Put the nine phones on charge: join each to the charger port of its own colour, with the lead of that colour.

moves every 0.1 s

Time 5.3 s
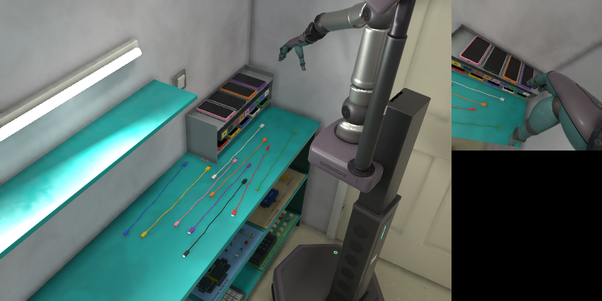C540 R573731671500600500427500568096t515488623i521606624m504606625r487607622l472604602e620637581

R501500500
Rm500498500
Ri498500500m500481499r500489501l500498501
Ri496500500m500456485r500458494l502476507
Ri495500500m502446462r502437467l506446496
Rm502461457r503451448l507440468
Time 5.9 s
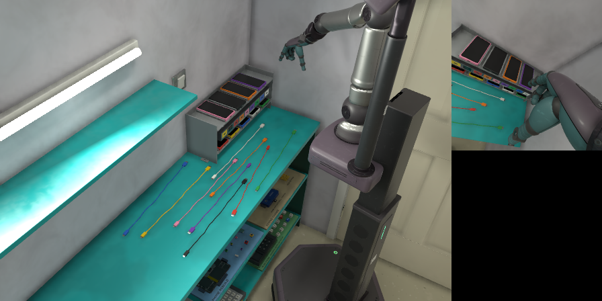C540 R573731671500600500427500568076t515488623i517605624m505552598r489549601l476560605e620637581

Ri498500500m502484470l505463455
Rl501490466
Rm500499494
Rt500501500i500499500m500500496r500501495l500501494
R501498499t500512501i500489501m500500497
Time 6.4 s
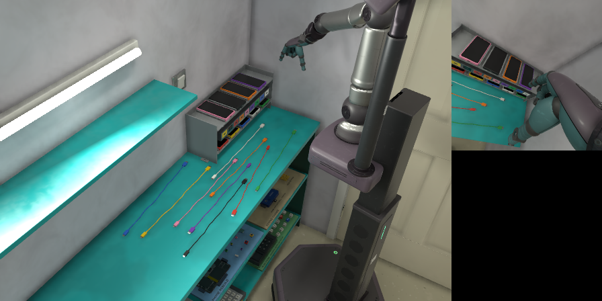C540 R573731671500600500427500568070t515489623i515604624m506544575r490540568l478538561e620637581

R501495499t500515501i500487501
Rt500513498i500485494
R501496500t500511492i500486486
Rt501512484i501487484
Rt501510485i501490489
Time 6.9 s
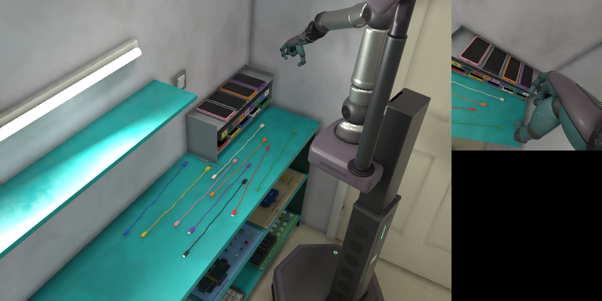C540 R573729671500600500427500568033t516513613i516578610m506544574r490540566l479539560e620637581

Rt500511490i501490496
Rt501511496
Rt501506499i501495500
Rt500502500i500497500
R501499499i500498500
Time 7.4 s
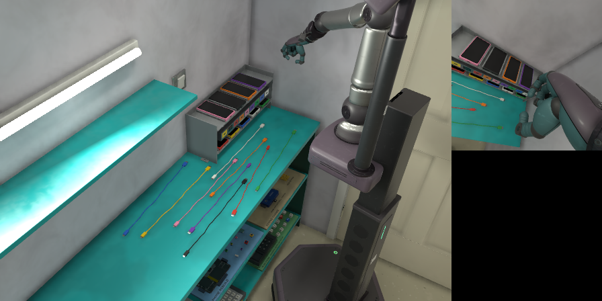C540 R573729671500600500427500568018t517523606i517568608m506544574r490540566l479539560e620637581

Rt500501500
Rt500499500i500499500
Rt500502499i500496499m500500499r500500499l500501499
Rt500502500i500499500m501500500r499500500l500501500
Rt500504499i500497499m500500499r500500499l500500499
Rt501502500i500502500m500500501r500500501l501500500
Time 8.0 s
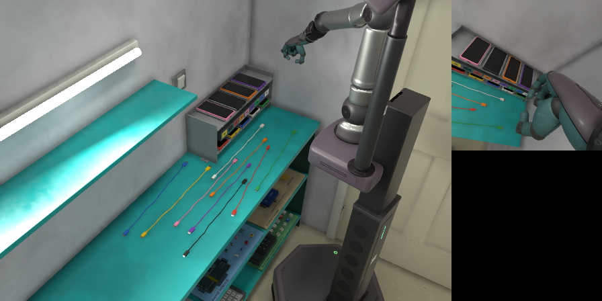C540 R573729671500600500427500568014t517526606i517566607m507544574r490540566l478539559e620637580

B500502500
Rt500500501l500500501 B498511500
B495526500
B492540500
Rr500500499 B492545500
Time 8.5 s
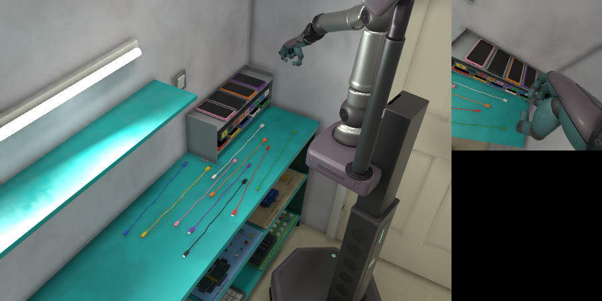C540 R569730664500600499427500568014t517527607i517568608m506544575r490540567l478539560e615637573

B493539500
B496524500
hold
hold
hold
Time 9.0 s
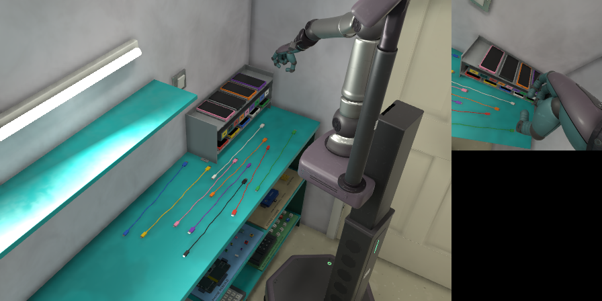C540 R562729654500600500427500568014t517527607i517568608m506544575r490540566l478539560e609637564

hold
hold
hold
hold
hold
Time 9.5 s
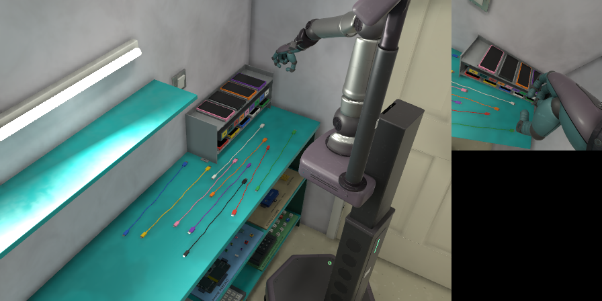C540 R562729654500600500427500568014t517527607i517568608m506544575r490540566l478539560e609637564

R501500500
R501502500
R501507500e500508500
R501514500e500515500
R501522500e500523499
R501528500e500527500
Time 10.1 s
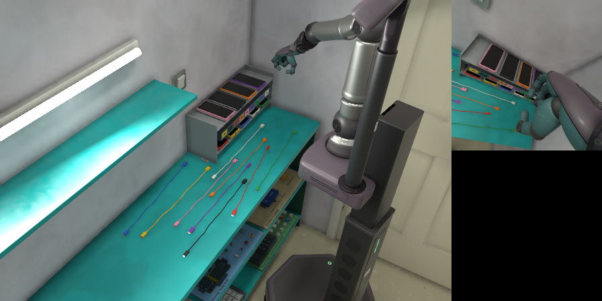C540 R562733654500600500427500568014t517527607i517568608m506544575r490540566l478539560e609641564

R501534499e499529502
R501534499e499529502
R501532500e499528502
R501528500e500528500
R501527500e500528500
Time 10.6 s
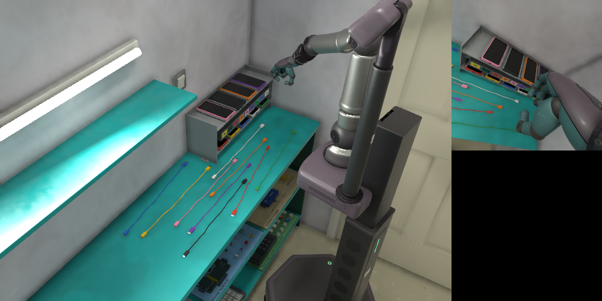C540 R562746654500600500427500568014t517527607i517568608m506544575r490540566l478539560e609652565

R501527499e500528499
R501526499e500528499
R500527499e500528500
R500528500e500528500
R501528500e500528501
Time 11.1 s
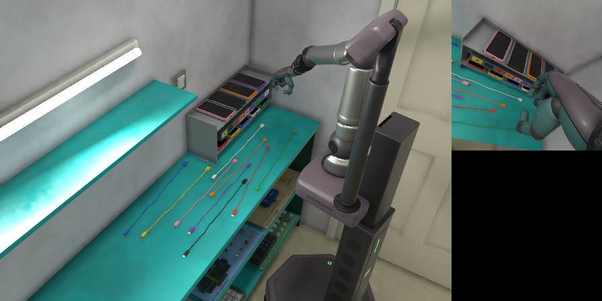C540 R562757654500600500427500568014t517527607i517568608m506544575r490540566l478539560e609663564

R501527500e500528500
R501527500e500528500
R501527500e501528499
R501528500e500529500
R501528500e500529500
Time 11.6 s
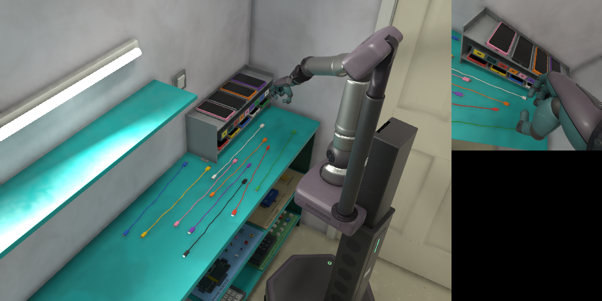C540 R562768654500600500427500568014t517527607i517568608m506544575r490540566l478539560e609675565

R501528499e500529500
R500526499e501528499
R501522499e501528497
R501515500e501522497
R501508500
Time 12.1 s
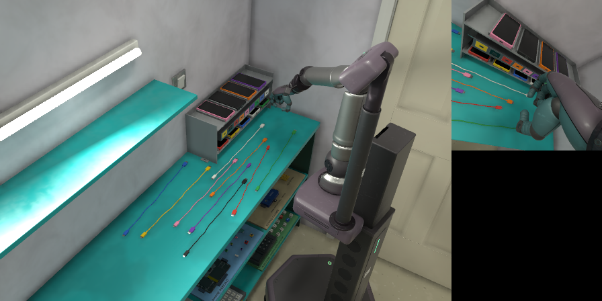C540 R562778654500600500427500568014t517527607i517568608m506544575r490540566l478539560e609686564

hold
hold
hold
R500501500
R494501499500499501500
R479501497501498503500
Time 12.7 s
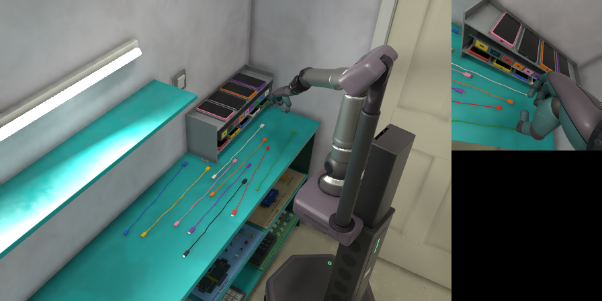C540 R561779654500600500427500568014t517527607i517568608m506544575r490540566l478539560e609687564

R458502493501495506500
R433503487502493509500
R410505476501491512500
R392507461500490514500
R380509443498489515500
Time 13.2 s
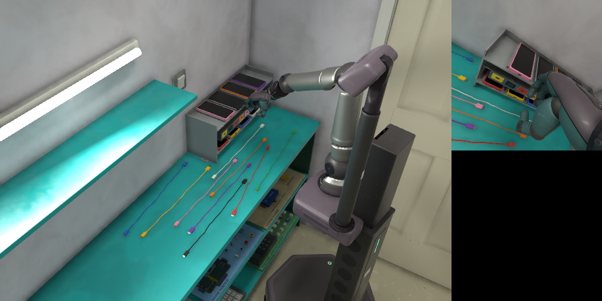C540 R530781647486599501421489560014t517527607i517568608m506544575r490540566l478539560e605687570

R375512422496489516500
R377515402493490515500e463508522
R388520383490492513500e458510518
R404524369487494509500
R425527361486495505500e454514507
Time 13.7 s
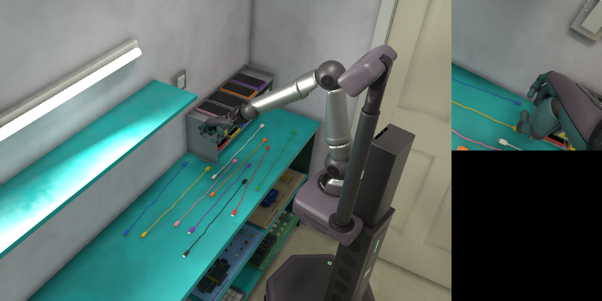C540 R483789606470595487417481552014t517527607i517568608m506544575r490540566l478539560e591691578

R447529360485496501500e455515503
R468530366486497497500e458515499
R485529378488498494500e461514495
R498526396490498492500
R506522417492498492500
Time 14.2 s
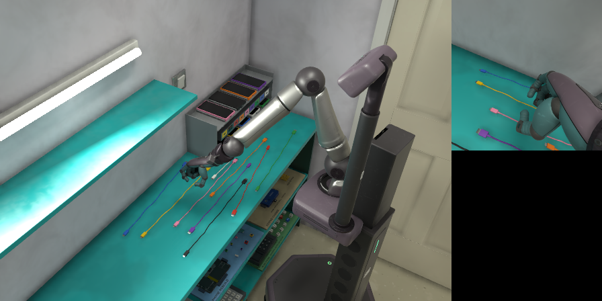C540 R471800556476592470414494551014t517527607i517568608m506544575r490540566l478539560e574696578

R509515442495498494500
R507509466497499496500
hold
hold
R502499499
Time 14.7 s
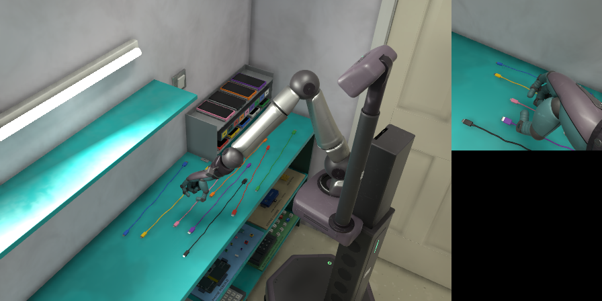C540 R473804544481592466413500550014t517527607i517568608m506544575r490540566l478539560e569698576

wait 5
R502499501
hold
hold
R495513505
R488527509500501501500
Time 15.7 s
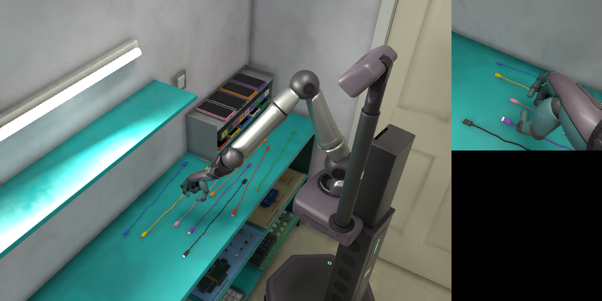C540 R473805545481592467413500550014t517527607i517568608m506544575r490540566l478539560e569698576

R482540512
R480544513500502501500
R480544513
R480544514500502500500
R480544514499502500500
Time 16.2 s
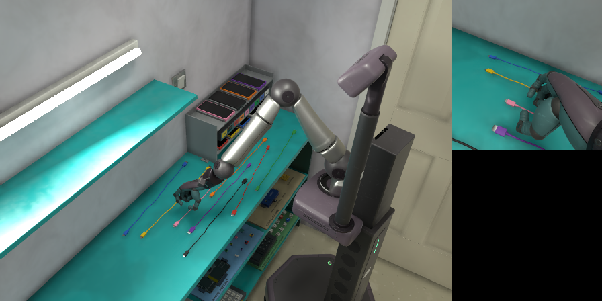C540 R464823550480592467414500552014t517527607i517568608m506544575r490540566l478539560e555709580

R481542513
R487530509500502501500
R493516505
hold
hold
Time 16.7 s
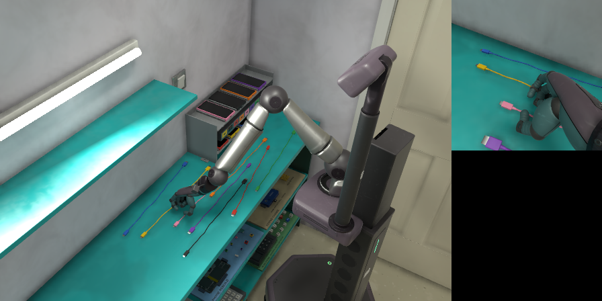C540 R460832553479592467415500553014t517527607i517568608m506544575r490540566l478539560e546718584

hold
R497503492
R494508484t500503499i500497499m500500499l501500499
R492512478t500501500i499500500m500500499l501500500
R492515479t500503499i500498499l500500499
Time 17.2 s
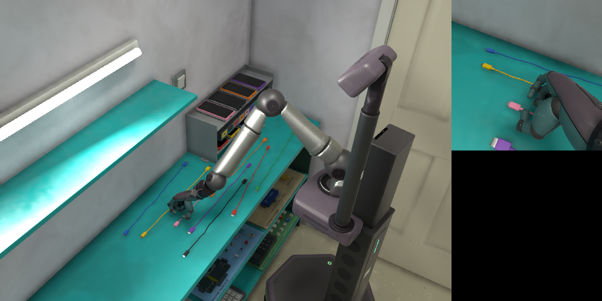C540 R458835549479592467415500553012t517528606i517567607m506544574r490540566l479539559e544721582

R494516485t501505498i501495498m500500497r500500497l500500497
R497517490t501507497i501493497
R499515496t500497501i500501501m500500502r500500501l500500501
R501512498t499496502m500500502r500500502l500500502e493513505
R501507500m500500502r500500502
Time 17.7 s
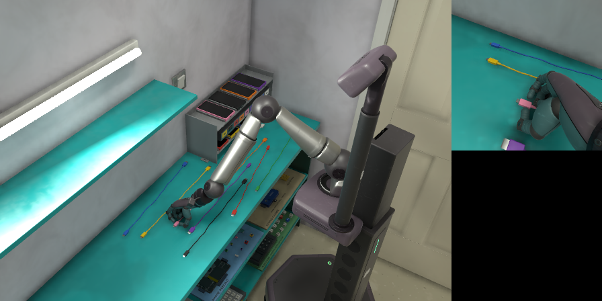C540 R456841545479592467415499553010t517529606i518565607m506543574r490540565l478539559e539727581

Rt500499501m500500501r500500501
Rt500499501
hold
Rt499504501i500496501
hold
Ri500495500
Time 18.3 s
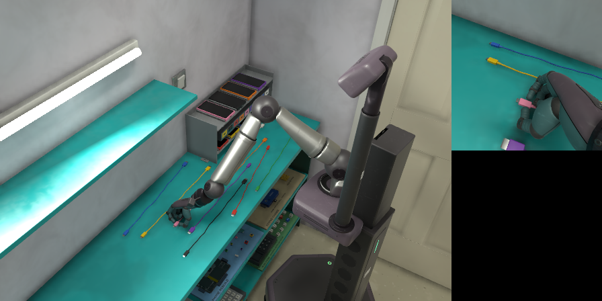C540 R456841546479592467415499553006t518532606i518563608m506543574r490540566l478539559e539727582

R501502500t500502500i501495500
Rt500502500i501495500
Ri501495500
Rt499500500i499500500
Rt500501499i500498499m500500499r500500499
Rt500504498i501496498m500500497r500500497l501500498
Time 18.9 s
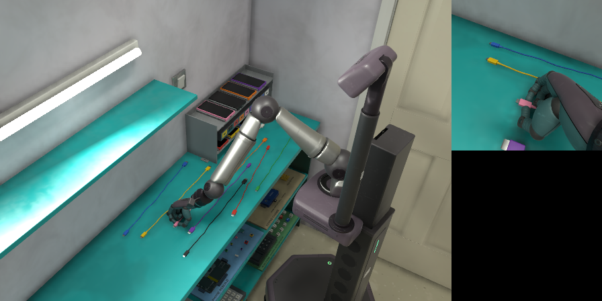C540 R456841546478592467415499553002t518533605i519558607m506543574r490540565l478539559e539728582

Rt500506498i501494497
R502500500m500500497r500500497l501501497
R502497500t500507498i501493497m500500497r500500497
R501491498m500500497r500500497l500500498
R497480492499500500500i501492497m500500497r500500497l500500498
